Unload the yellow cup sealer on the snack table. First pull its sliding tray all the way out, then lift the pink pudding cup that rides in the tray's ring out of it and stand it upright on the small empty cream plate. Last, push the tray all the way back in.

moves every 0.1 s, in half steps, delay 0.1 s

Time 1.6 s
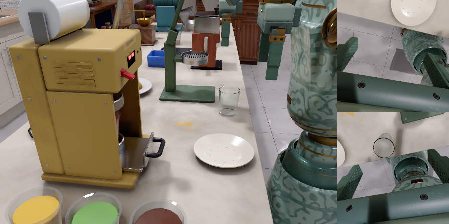C527 R550552480500600499515501599110e567503551 L556546391499600499515501599110e623484365

hold
L494506500501500502500
L482514502500500506500
L463530505501500510500
R503498501 L444546505503500514500
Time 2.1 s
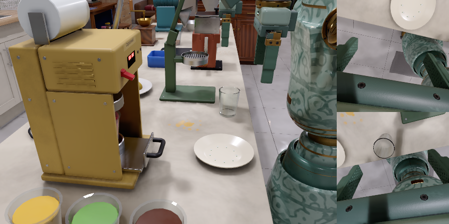C527 R550552480500600499515501599110e567503551 L551549392495600500515501599110e620486363

L432556505504500518500
L424562508504500522500
L420564509504500524500
R500500500 L418566508504500524500e444562475
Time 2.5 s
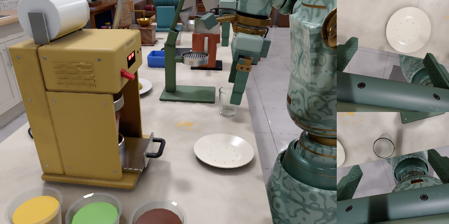C527 R550552480500600499515501599110e567503551 L536562393482598503515500599110e608495358

L418564508504500524500e444564480
L418564508502500525500
L418564508502500525500
L420564507504500524500
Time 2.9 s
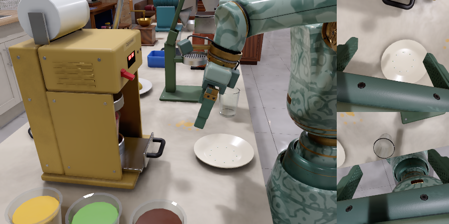C527 R550552480500600499515501599110e567503551 L518577395466594505515501599110e596507355

L422562507504500522500
L428556507504500522500
L441546506504500518500
L459530504503500514500
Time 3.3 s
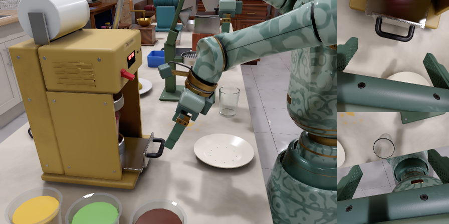C527 R550552480500600499515501599110e567503551 L503589397454588507515500599110e585511358

L476516504
hold
L498500501
hold
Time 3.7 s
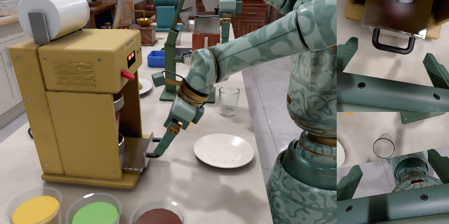C527 R550552480500600499515501599110e567503551 L500591397451587508515500599110e582511360

hold
L498504501501500502500
L492512501
L485524501
L480534503498500501489
